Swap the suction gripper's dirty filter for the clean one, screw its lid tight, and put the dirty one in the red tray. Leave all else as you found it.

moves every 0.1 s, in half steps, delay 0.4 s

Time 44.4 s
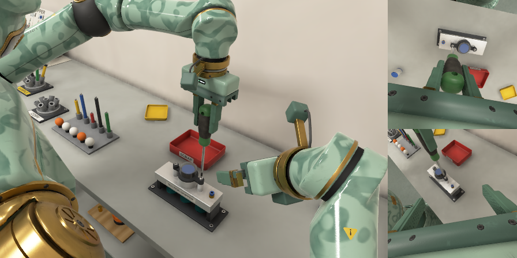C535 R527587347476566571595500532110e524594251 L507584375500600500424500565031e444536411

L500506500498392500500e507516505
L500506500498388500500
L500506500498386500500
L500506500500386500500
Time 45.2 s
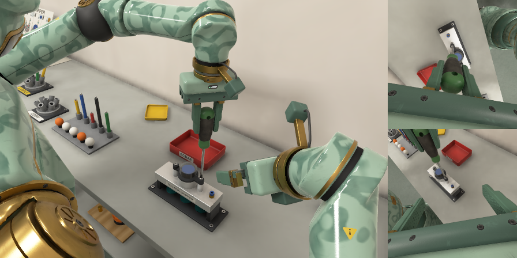C535 R526587347476566571595500532110e524594251 L507585375500600500416501446031e445539412

L498506500498386500500
L498506500498386500500
L498506500498386500500
L500506500498386502500
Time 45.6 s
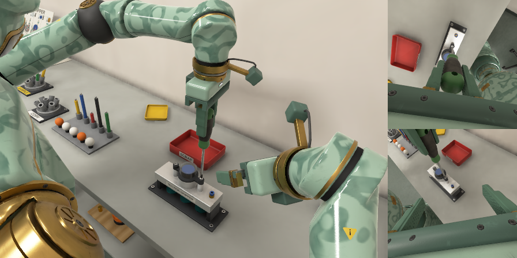C535 R527587347476566571595500532110e524594251 L507585375501600500483501402031e446541413

L500506500498388502500
L498506498500386500500e509522503
L498506498500386500500
L498506500498386500500
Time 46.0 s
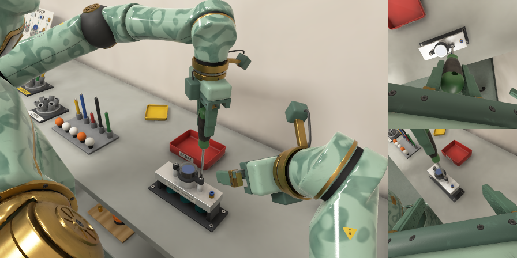C535 R526587347476566571595500532110e524594251 L507585376500600500553500415031e446544414

L498506500498386500500
L498506498498388500500
L500506498498388500500
L500506498498392500500
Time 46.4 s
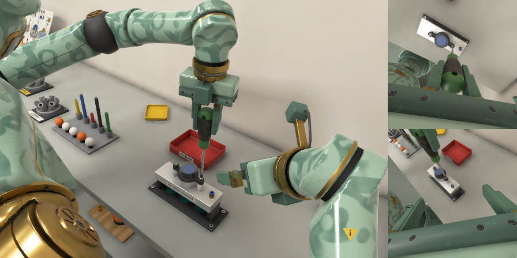C535 R527587347476566571595500532110e524594252 L507585376500600500600500494031e447547414

L500502498498420500500
L498498498498456500500e502514502
L498490500498492500500
L498486500498522500500
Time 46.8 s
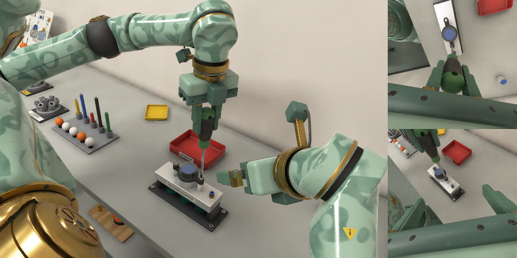C535 R527587347476566571595500532110e524594252 L507585375500600500575500566031e448550414

L500490500500560500500
L500494500500592500500
L500498500500608500500
L498498500500612500500
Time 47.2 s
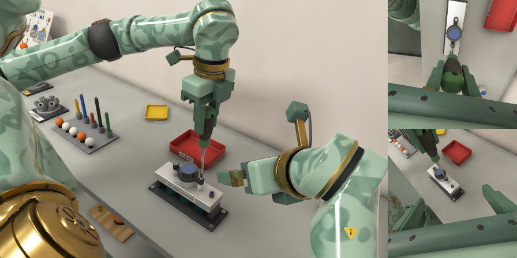C535 R527587347476566571595500532110e524594251 L507584375500600499576501564031e448550414

L498498500500612500500
L500498500500610500500
L500498500500612500500e498492498
L500498500500612500500
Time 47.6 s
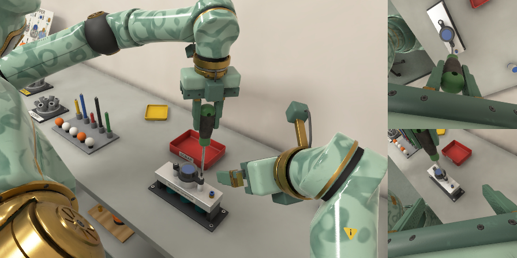C535 R527587347476566571595500532110e524594251 L507584376500600500600500499031e447546413

L500498500500610500500
L500498498500610500500
L498498498500612500500
L498498500500612500500
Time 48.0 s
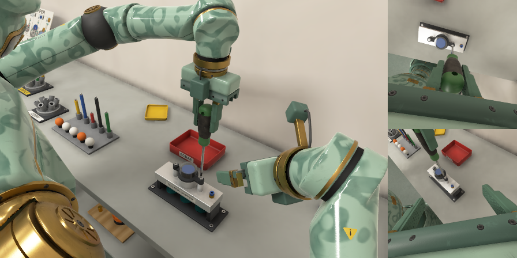C535 R527587347476566571595500532110e524594252 L507583376500600500559500419031e446543413

L500498500500612500500
L500498498500612500500
L498500498500610500500
L498500500500610500500e498498502
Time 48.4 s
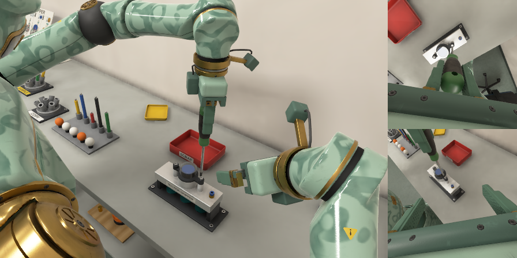C535 R527587347476566571595500532110e524594251 L507583375500600500490500401031e445540412

L498498500500612502500
L498498498500612502500
L498498498500612500500
L498498500500610500500
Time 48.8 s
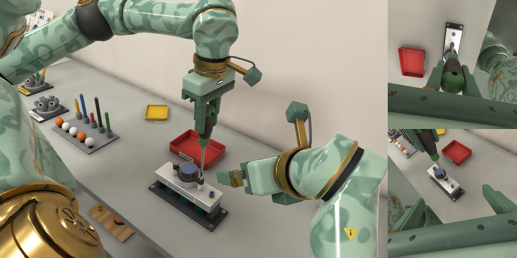C535 R527587347476566571595500532110e524594251 L507584375500600500414500450031e445538412

L498498500500612500500
L498498500500604500500
L498498498500564502500
hold
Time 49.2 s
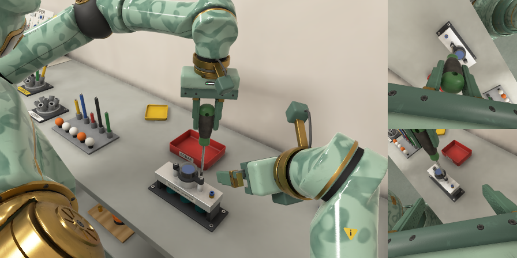C535 R527587347476566571595500532110e524594251 L507583375500600500402500520031e444537411

L500500498500504500500
hold
L498500500
L498510500
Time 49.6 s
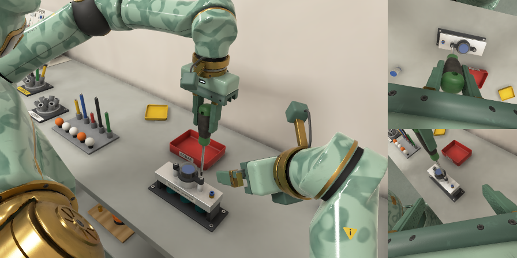C535 R527587347476566571595500532110e524594251 L507583375500600500424500565031e444536411

L500518500500492500500
L500514500500452500500
L500506498500412500500e505516505
L502506500500392500500
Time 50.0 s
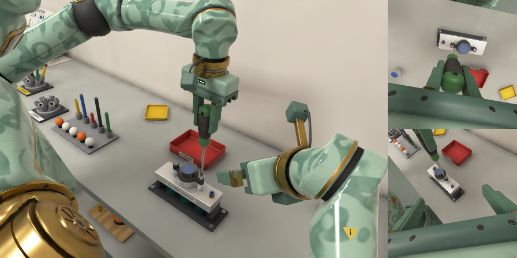C535 R527587347476566571595500532110e524594251 L507584375500600500424500565031e444536411

L502506500498388500500
L500506500500388500500
L500506500500388500500
L500506500500386500500
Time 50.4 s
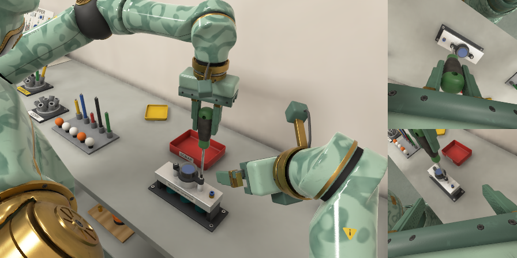C535 R527587347476566571595500532110e524594251 L507585375500600501401500517031e445538412

L500506500500386500500
L500506500500388500500
L500506500500388500500e503522508
L500506502500386498500
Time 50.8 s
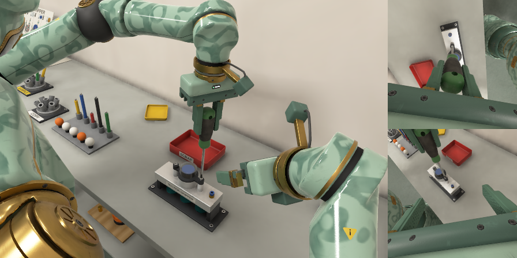C535 R526587347476566571595500532110e524594251 L508585375500600501429500430031e445539412

L500506502498386498500
L500506502498388498500
L500506500500388500500
L500506500500388500500
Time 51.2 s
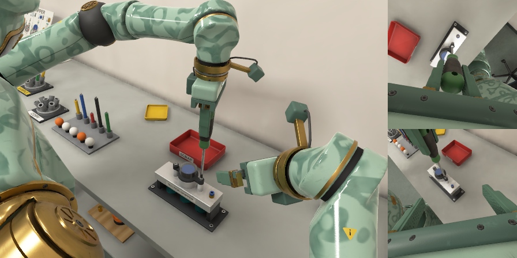C535 R527587347476566571595500532110e524594251 L508585375500600501494501400031e446542412

L500506500500386498500
L498506500498386498500
Re500500502 L500506500498388498500e505526507
L500506500498388498500
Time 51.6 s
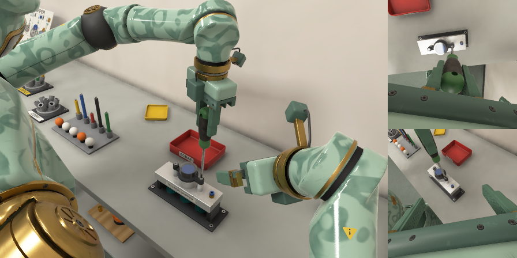C535 R527587347476566571595500532110e524594251 L508585375500600501570501428031e447544413

L500506500498388498500
L500506500498386498500
L500506498500392498500
L500502498500420498500
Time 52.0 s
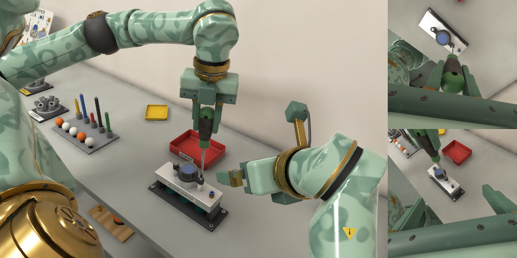C535 R526587347476566571595500532110e524594252 L507585376500600500599500514031e448547414

L500498500498458498500
L500492500498492500500
L500486500498522500500
L500488498500560500500
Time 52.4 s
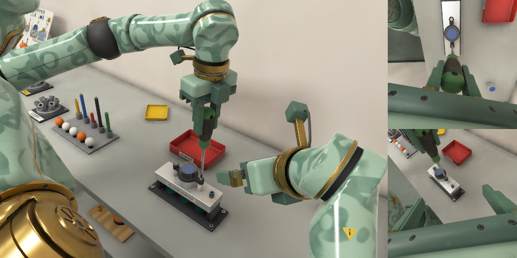C535 R527587347476566571595500532110e524594252 L507585375500600501569500572031e448550414

L500494500500594500500e496488499
L500498502500608500500
L500498502500612500500
L500498500500612500500
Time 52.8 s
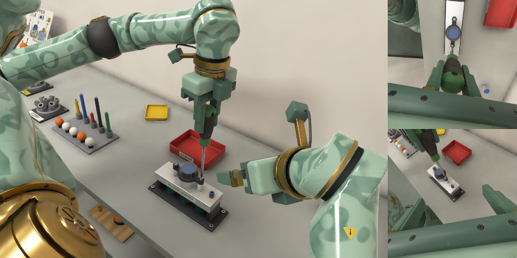C535 R527587347476566571595500532110e524594252 L507583375500600500587501550031e448548413

L500498498500612500500
L500498500500612500500
L500498500500610500500
L500498500500610500500
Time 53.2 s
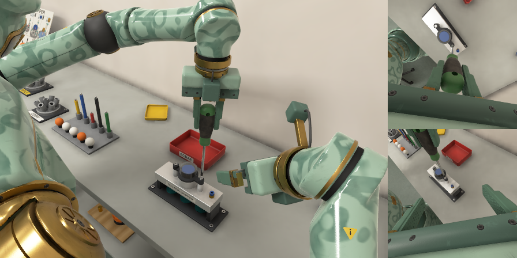C535 R527587347476566571595500532110e524594252 L508583376499600500595500469031e447545413

L500498498500612500500e498494498
L498498498500610500500
L498500498500610500500
L500500498500612500500
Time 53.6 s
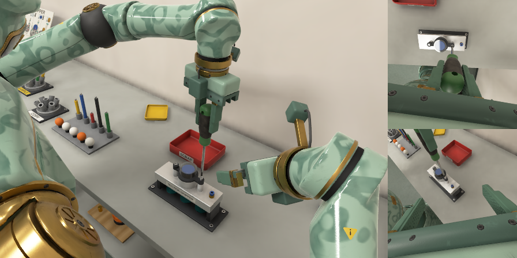C535 R527587347476566571595500532110e524594252 L508583376500600500550500413031e446541412

L500498498500612500500
L498496498500610500500
L496498501500612502500
L498498500500612502500
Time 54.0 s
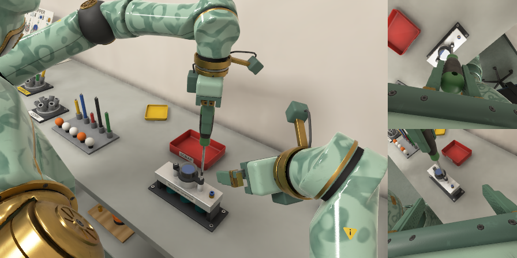C535 R527587347476566571595500532110e524594251 L508584375500600500469500405031e446540412

L498498498500612500500e500498500
L498500498500612500500
L498500500500610500500
L498498500500610502500
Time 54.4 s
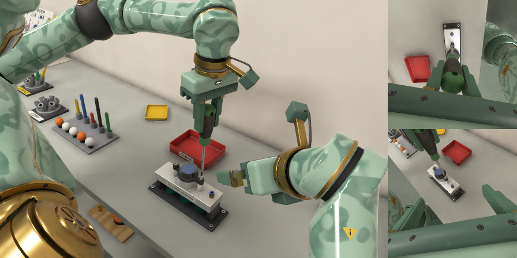C535 R527587347476566571595500532110e524594251 L508583375500600501405500469031e445537411

L496498501500604502500
L498498500500566500500
hold
hold
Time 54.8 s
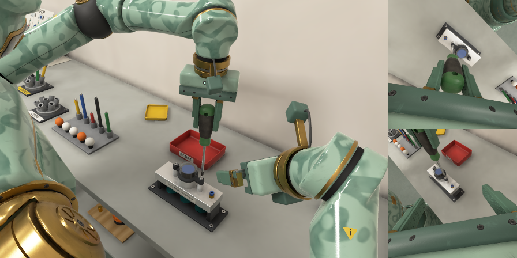C535 R527587347476566571595500532110e524594252 L507583375500600500409500541031e444536411

hold
L498510498
L496520499500494500500
L498514500500456500500
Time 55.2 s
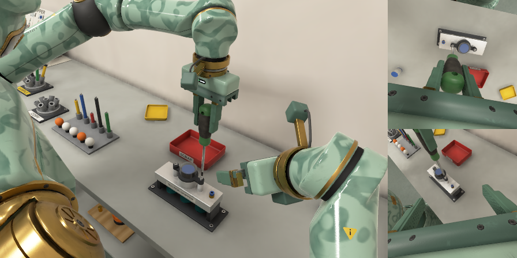C535 R527587347476566571595500532110e524594252 L507583375500600500424500565031e444536411

L500506500500414500500
L502506500500396500500e507516503
L500508500500390500500
L500508500500390500500
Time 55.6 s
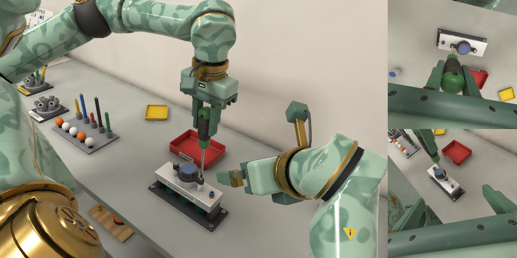C535 R526587347476566571595500532110e524594252 L507585375501600500412501547032e444537412

L500508500498390500500
L500508500498390500500
L500508500500390500500
L500508500500390500500
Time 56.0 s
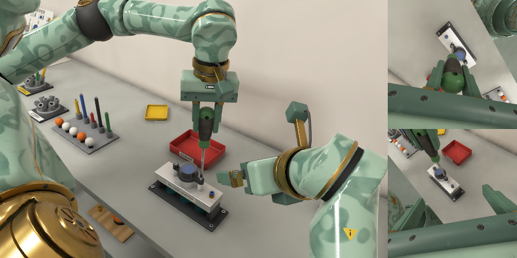C535 R526587347476566571595500532110e524594252 L507585375501600500402501479031e445539412

L500508502498390500500
L500508502498392500500
L500508500498390500500e507520505
L500508500500390500500e511522502
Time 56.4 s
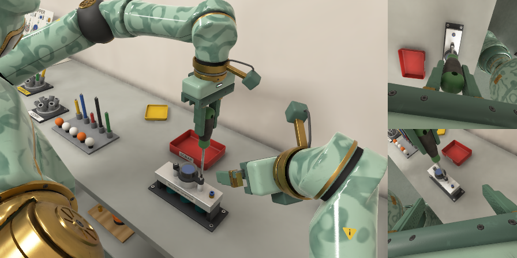C535 R526587347476566571595500532110e524594252 L508585375501600501449501414031e445540412

L500508500500390500500
L500508500498392500500
L498508500498392500500
L498508500498390500500
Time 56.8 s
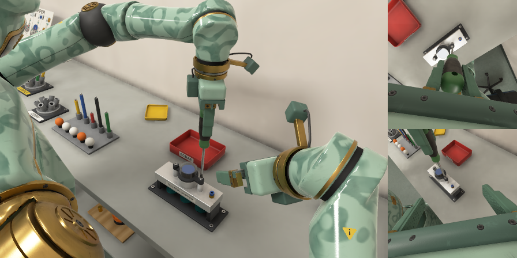C535 R526587347476566571595500532110e524594252 L508585376500600501537501407031e446543413

L498508500498390500500
Re500502500 L498508500500392500500e507526505
L500508500500398500500
L500504500498436500500
